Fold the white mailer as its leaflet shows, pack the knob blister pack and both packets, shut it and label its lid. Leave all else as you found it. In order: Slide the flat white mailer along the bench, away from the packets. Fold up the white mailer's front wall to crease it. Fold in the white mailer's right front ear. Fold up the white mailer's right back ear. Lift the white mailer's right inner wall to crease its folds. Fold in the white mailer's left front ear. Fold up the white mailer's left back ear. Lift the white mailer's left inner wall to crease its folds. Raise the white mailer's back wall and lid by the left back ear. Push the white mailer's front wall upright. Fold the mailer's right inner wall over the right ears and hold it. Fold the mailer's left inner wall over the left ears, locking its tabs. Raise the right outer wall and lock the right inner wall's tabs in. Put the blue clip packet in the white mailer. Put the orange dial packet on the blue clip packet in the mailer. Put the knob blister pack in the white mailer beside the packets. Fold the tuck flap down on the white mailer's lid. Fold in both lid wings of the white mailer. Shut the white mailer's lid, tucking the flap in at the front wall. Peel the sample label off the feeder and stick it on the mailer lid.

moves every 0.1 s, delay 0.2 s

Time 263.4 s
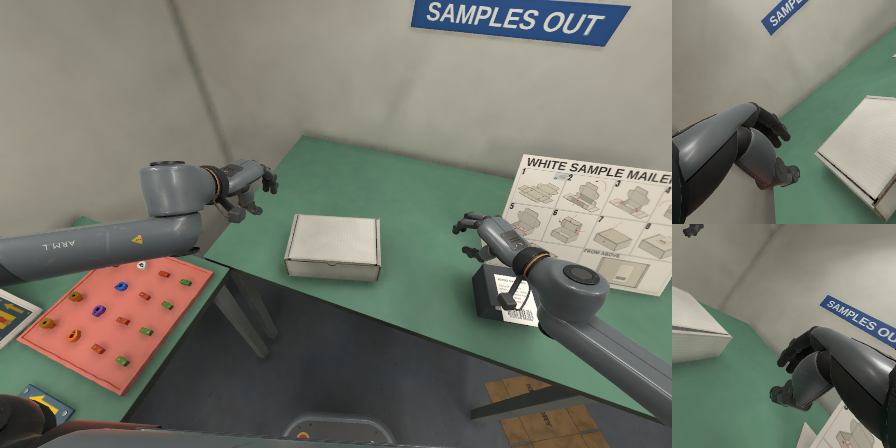C550 R575625348479582553469443576031t517523624i526570624m506571625r487540567e621584223 L455603362513595528461531413037t517481623i526427625m506428624r487460567e376546266 E503550

R499500500 L490494503t500496500i499505500m500505500
Lt500496500i499506500m500505500
L501501500500500500500t500496500i499506500m500505500
Lt500496500i499506500m500505500
L500500500t500496500i499506500m500505500
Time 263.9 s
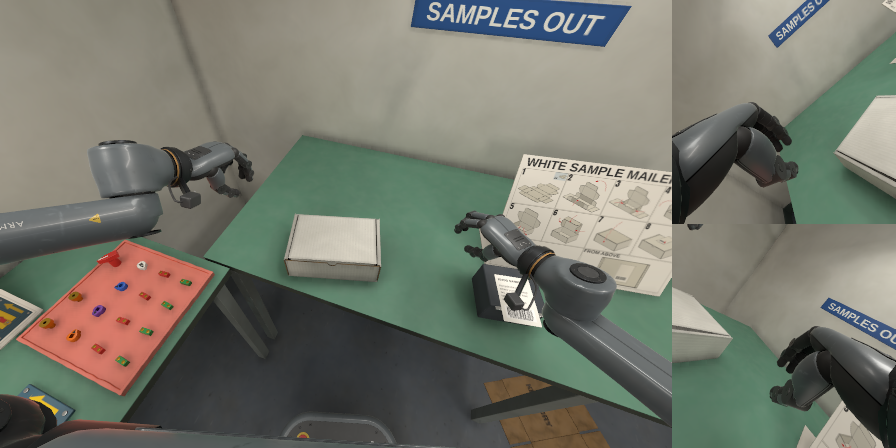C550 R575625348478582553469443576031t517523624i526570624m506571625r487540567e621584223 L448599364516594530457534416023t517475623i525436625m506436624r487460567e376540261 E503550

Lt500496500i499506500m500505500
Lt500496500i499506500m500505500
Lt500496500i499506499m500505500 B496500494
Lt500495500i499506499m500505500 B486500480
R500499498501500500500 L501499499t500495500m500505500 B474501459
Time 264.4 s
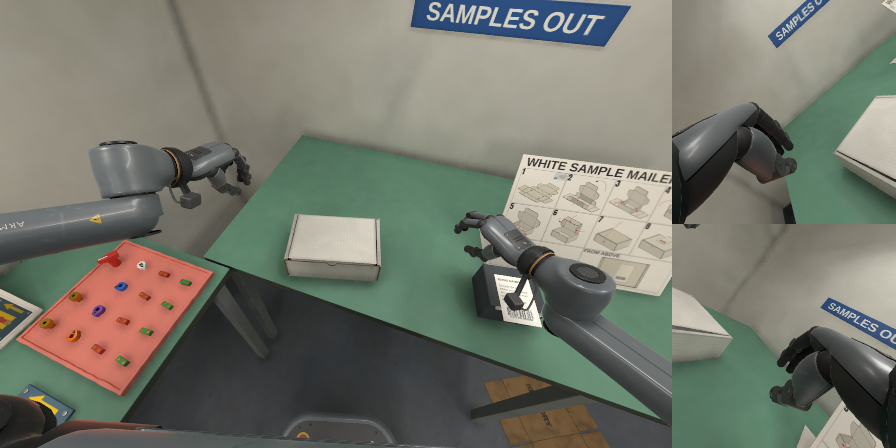C550 R575625348478582553469443576031t517523624i526570624m506571625r487540567e622584223 L448599364516594530457534416009t517469623i524445625m506443625r487460567e376540261 E503550

R501498495 L502497496t500495500i500502500m500504500 B464502441
R503498495 Lt500495500 B458503431
L502498497t500495500 B457503432
Lt500495500 B460503437
Lt500498500 B468502450
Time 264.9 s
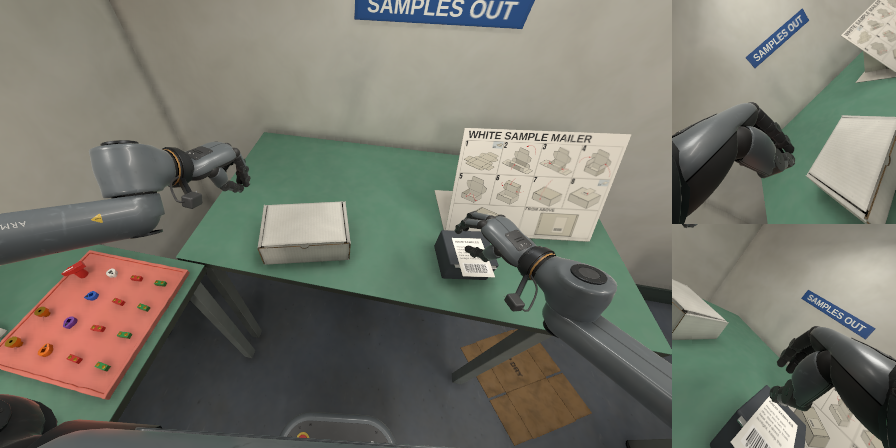C550 R575625348478582553469442576031t517523624i526570624m506571625r487540567e620584223 L448598365515594530457534417000t517462624i524449625m506449625r487460567e376541262 E503550

Lt500495498i500503499m500502499r500500499 B478502466
R498501502 Lt501491497i500505498m500505498r500500497 B490501485
R498502504 L498502502t501490497i500506498
Lt500497499i500502499m500501499r500500497
Lr500500497
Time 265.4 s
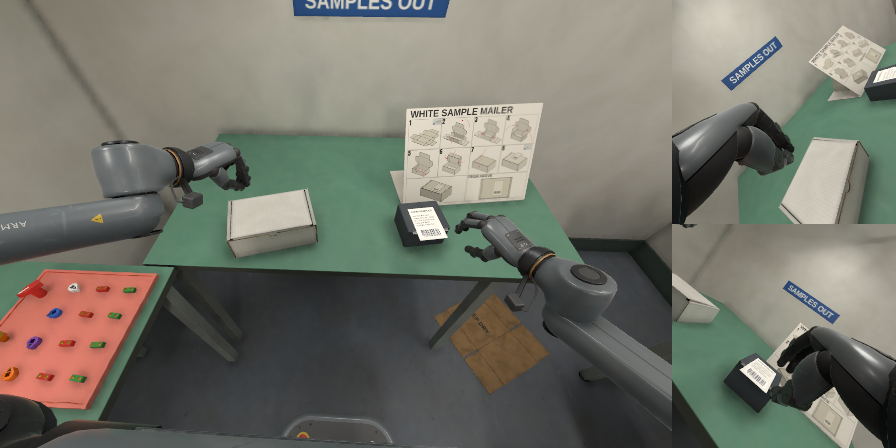C550 R575624349478581554469442575031t517523624i526570624m506571625r487540567e621585223 L448599364515594530457534417000t517459623i524449625m506451624r487460564e376540262 E503550

R500499498
Lr500499498
Lm500501500
hold
hold
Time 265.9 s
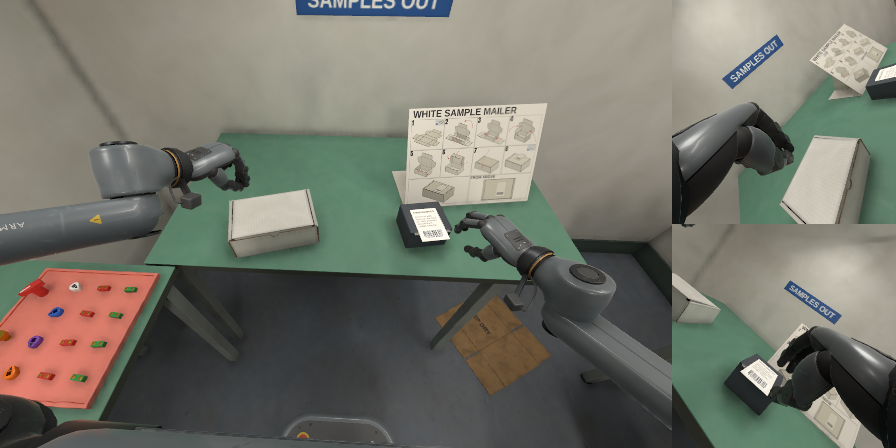C550 R575624349478582554469442576031t517523624i526570624m506571625r487540567e621585223 L448599364516594530457534417000t517460623i524448624m506450624r487459561e376540262 E503550

Lr500500501
R500501500501500500500 B500500500
R497512501506500502500
R494525503511500505500
R491532505514500506500e436569488
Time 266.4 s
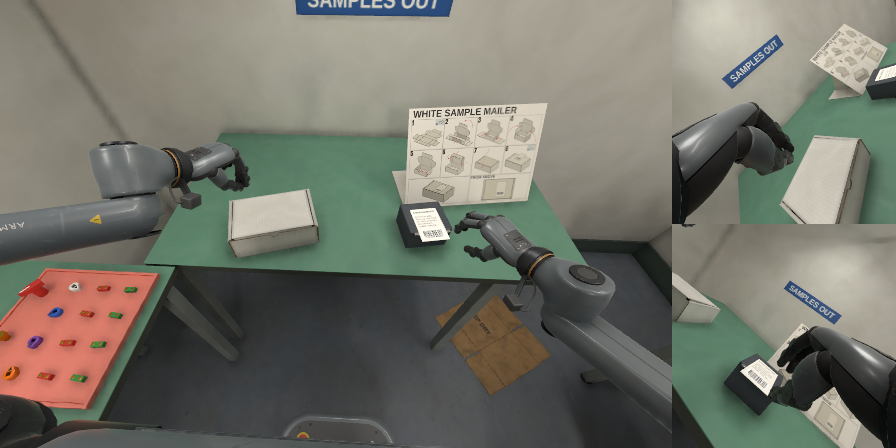C550 R575626349478580556470439573031t517523624i526570624m506571625r487540567e617590221 L448599364516594530457534416000t517460623i524448624m506450624r487459561e376540261 E503550

R490532508514500506500e433556497
R489526512512500505500
R489521516508500503500
R490512521504500502500
R490507524
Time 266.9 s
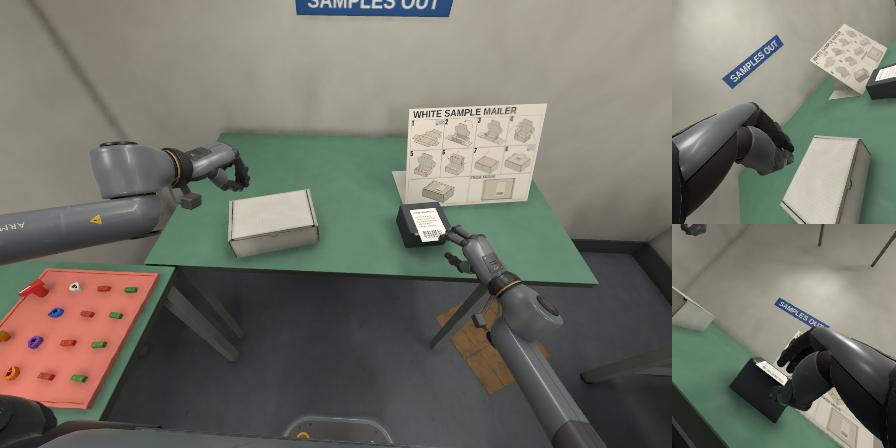C550 R570641355470563572476422558031t517523624i526570624m506571625r487540567e588617221 L448599364516594530457534416000t517460623i524448624m506450624r487459561e376540261 E503550

R492503518
R496501508
hold
hold
hold
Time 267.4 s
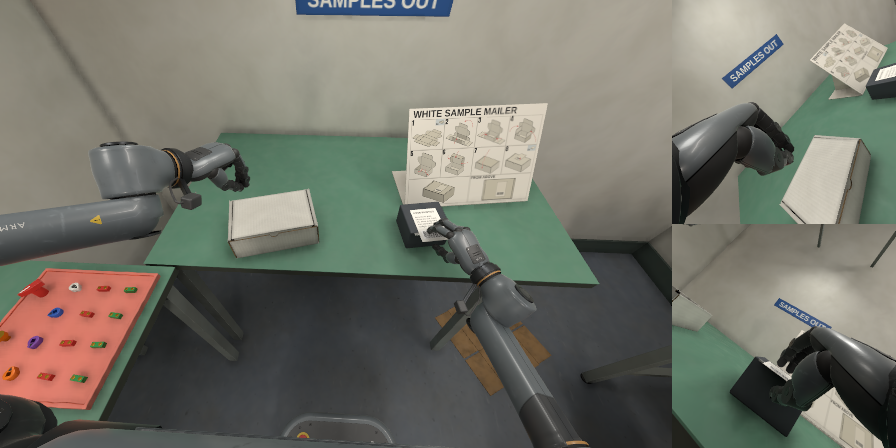C550 R566643362470562573477421557031t517523624i526570624m506571625r487540567e585620229 L448599364516594530457534416000t517460623i524448624m506450624r487459561e376540261 E503550

hold
R501500500
hold
R501500499
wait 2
Rt500501500m500499500
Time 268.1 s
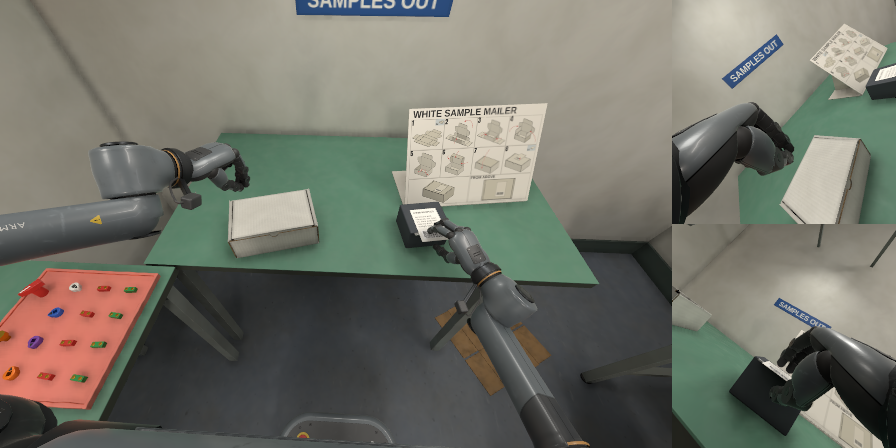C550 R567643362470562573477421557031t517523624i526570624m506571625r487540567e585620228 L448599364516594530457534416000t517460623i524448624m506450624r487459561e376540261 E503550

Rt500505500i500496500m500495500
hold
R500499500t500505500i500496500m500495500
Rt500504500i500496500m500495500
Rt500504500i500496500m500495500
Rt500504500i500496500m500495500
Rt500504500i500496500m500495500
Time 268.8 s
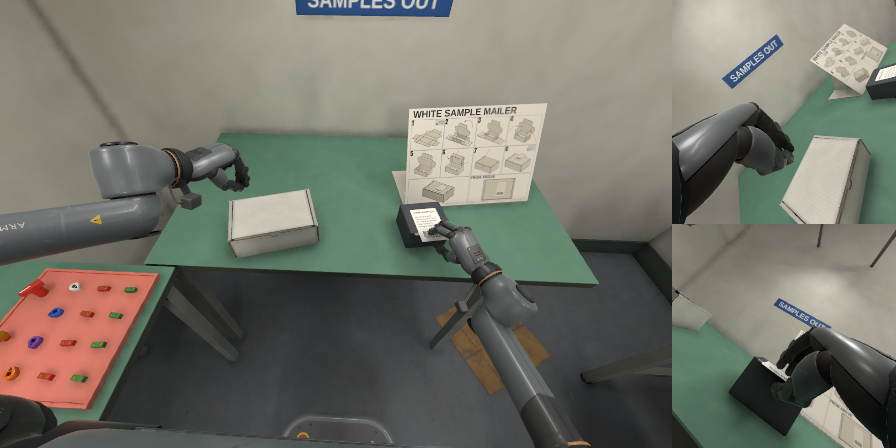C550 R567642362470562573477421557018t517530624i525565624m506563625r487540567e585619228 L448599364516594530457534416000t517460623i524448624m506450624r487459561e376540261 E503550

Rt500504500i500496500m500495500
Rt500504500i500495500m500495500
Rt500504500i500495500m500499500
Rt500505500i500495500m500500499
Rt500500499i500495500
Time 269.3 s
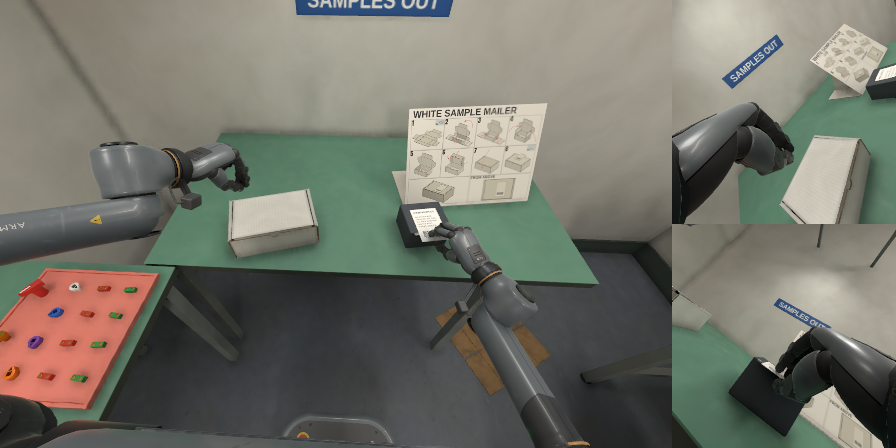C550 R567642362470562573477421557006t517535624i525558625m506558625r487540567e586619228 L448599364516594530457534416000t517460623i524448624m506450624r487459561e376540261 E503550

Rt500502499i500499499m500497499r500500499
Rt501508497i500497498m500495498r500500498
Rt501513496i500495497m500493497r500500497
Rt501511497i500496499m500494498r500500497
Rt501508498r500500497
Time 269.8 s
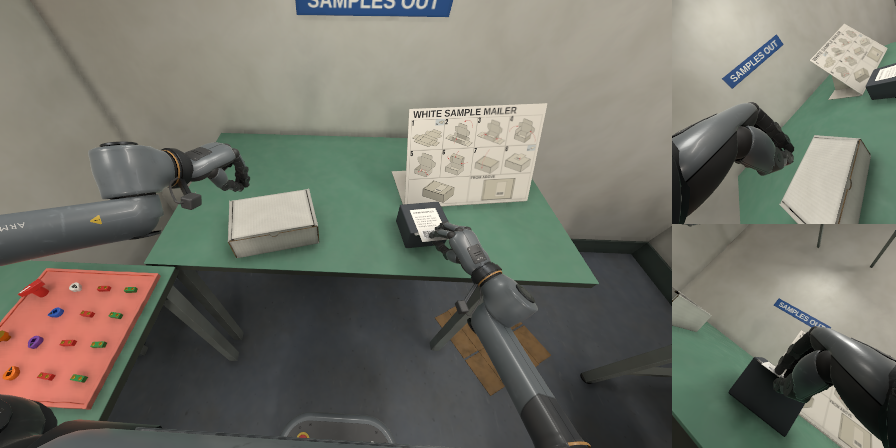C550 R567642362470562573477421557003t517537623i524556624m506558625r487540566e586619228 L448599364516594530457534416000t517460623i524448624m506450624r487459561e376540261 E503550

Ri500495499r500500497
Rt501509497i500494498m500493497r500500497
Rt501510497r500500497
R500501501t501511496m500492496r500500497
Rr500501498
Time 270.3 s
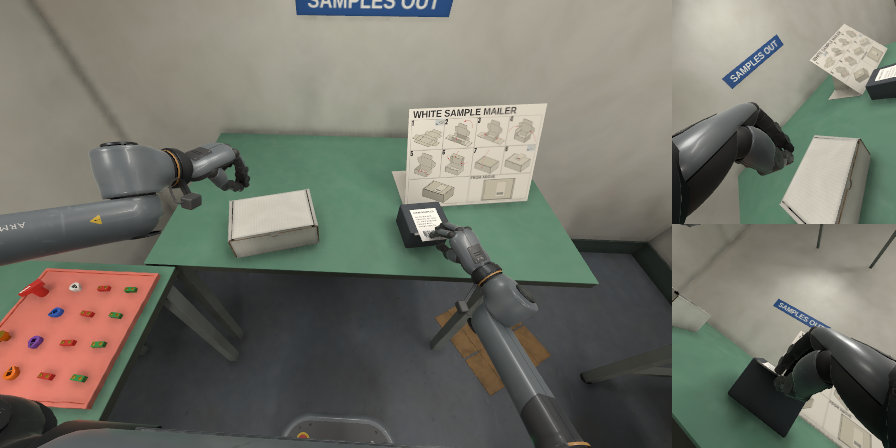C550 R567642362470561573477421557001t517538623i524555624m506557625r487540561e585620228 L448599364516594530457534416000t517460623i524448624m506450624r487459561e376540261 E503550

hold
Ri500494498r500501498
R500501501
hold
R501495498502500502500m500493497r500501499
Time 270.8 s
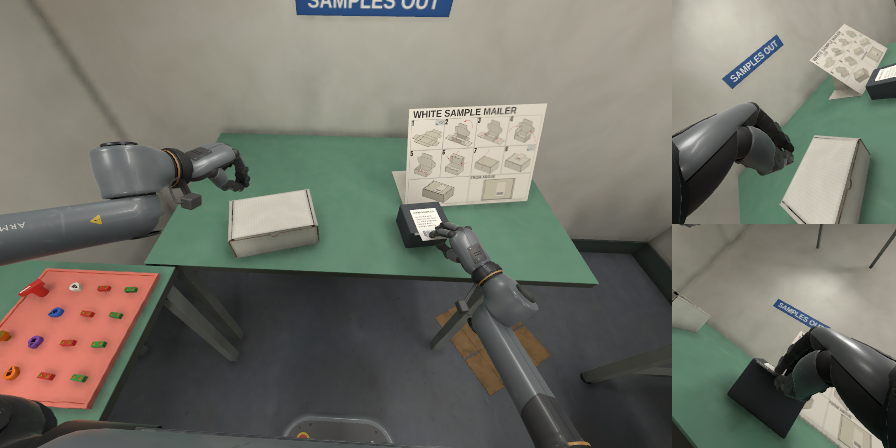C550 R567642362470561573477421557000t517539623i524555624m506557624r487541558e586619228 L448599364516594530457534416000t517460623i524448624m506450624r487459561e376540261 E503550

R501485495504501504500
R502477490505502506500i499493497m500495498
R502471486504502506500
R502470485503501505500
R502469486502501504500
